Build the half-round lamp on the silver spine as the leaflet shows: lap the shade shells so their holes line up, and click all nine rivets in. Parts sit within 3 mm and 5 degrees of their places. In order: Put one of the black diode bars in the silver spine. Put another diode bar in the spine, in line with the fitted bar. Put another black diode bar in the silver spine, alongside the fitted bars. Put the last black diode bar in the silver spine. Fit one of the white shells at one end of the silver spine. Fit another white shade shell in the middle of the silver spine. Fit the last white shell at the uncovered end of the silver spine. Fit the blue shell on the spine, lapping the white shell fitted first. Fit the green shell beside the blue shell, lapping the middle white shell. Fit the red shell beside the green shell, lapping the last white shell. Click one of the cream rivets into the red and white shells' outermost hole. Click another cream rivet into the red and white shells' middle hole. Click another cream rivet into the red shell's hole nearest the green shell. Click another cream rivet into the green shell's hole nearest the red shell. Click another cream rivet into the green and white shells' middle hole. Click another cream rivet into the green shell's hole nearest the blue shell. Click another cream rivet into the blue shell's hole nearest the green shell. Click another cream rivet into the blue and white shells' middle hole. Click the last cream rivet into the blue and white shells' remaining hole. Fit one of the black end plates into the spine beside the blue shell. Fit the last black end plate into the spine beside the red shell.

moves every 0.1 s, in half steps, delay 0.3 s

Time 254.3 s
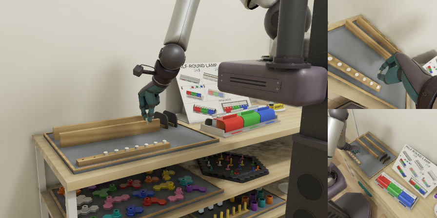C513 R492561499500600500442500582001t515535625i516559626m507544565r490542557l478541553e533427499

R621500592500496500500
R621500593
R623500593500496500500t502510497
R621498593e641496544
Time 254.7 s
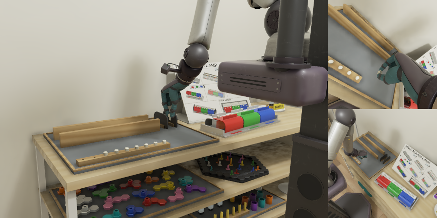C513 R511561514500600500441500581001t515535625i516559626m507544565r490542557l478541553e549425509

R623498593500496500500e648498534
R621498593500496502500e648502522
R621498593500496502500e646504510
R621500593500496500500e646508502
